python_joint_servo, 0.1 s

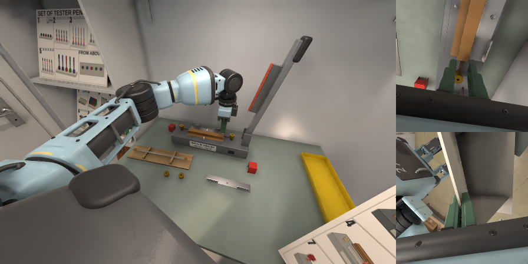R joints 154 65 -110 107 -40 107 -8, 352 -311 281, -41 28 -87, 72 -49 -50, 3. L joints 116 32 -86 68 90 -93 -34, 623 244 120, 0 -2 -100, 94 34 0, 20. Torso joints 425. Base. Head 37 39. Camera 173 51 485, 62 46 -63, 60 -80 0
right.servo_j([2.693, 1.140, -1.928, 1.865, -0.698, 1.866, -0.140])
right.gripper.move(0.003)
left.servo_j([2.019, 0.560, -1.504, 1.186, 1.569, -1.631, -0.598])
left.gripper.move(0.020)
torso.move(0.425)
base.move(0.000, 0.000, 0.000)
head.move(0.641, 0.681)

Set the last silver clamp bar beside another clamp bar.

right.servo_j([2.692, 1.139, -1.928, 1.862, -0.693, 1.868, -0.140])
right.gripper.move(0.000)
left.servo_j([2.029, 0.530, -1.511, 1.028, 1.562, -1.630, -0.726])
head.move(0.640, 0.680)
